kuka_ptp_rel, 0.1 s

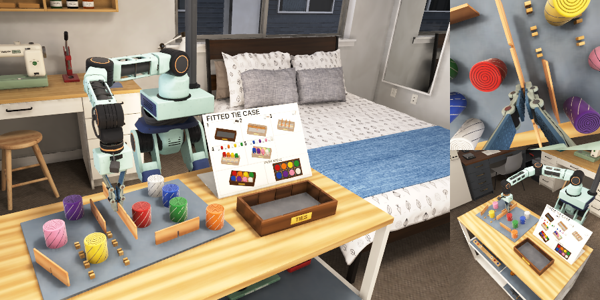R joints 73 87 82 69 -85 83 -8, 511 -396 855, -1 -1 -100, 7 -100 1, 3. Torso joints 387. Base. Camera 1467 -611 1474, -77 48 -42, 51 86 4

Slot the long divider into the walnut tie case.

PTP_REL {A1 -0.24, A2 -0.99, A3 1.28, A4 1.11, A5 0.34, A6 1.29, A7 0.65}
GRIP(0.1)
SET_torso({t1 0.8})
